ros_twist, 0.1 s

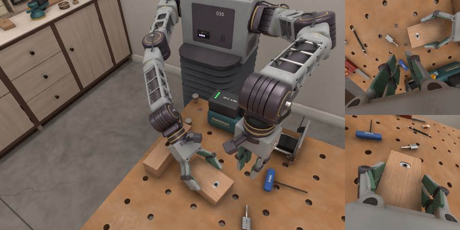R 725 301 40, 18 75 -64, 98 -22 2, 90. L 718 425 199, -3 1 -100, -20 -98 -1, 26. Camera 1087 494 741, -55 -45 -71, -55 83 -9

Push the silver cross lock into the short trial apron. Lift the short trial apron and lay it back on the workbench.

right_twist: {linear: {x: 0.003, y: -0.002, z: -0.023}, angular: {x: 0.00, y: 0.00, z: 0.00}}
right_gripper: {position: 0.081}
left_twist: {linear: {x: 0.000, y: 0.000, z: 0.000}, angular: {x: 0.00, y: 0.00, z: 0.00}}
left_gripper: {position: 0.026}
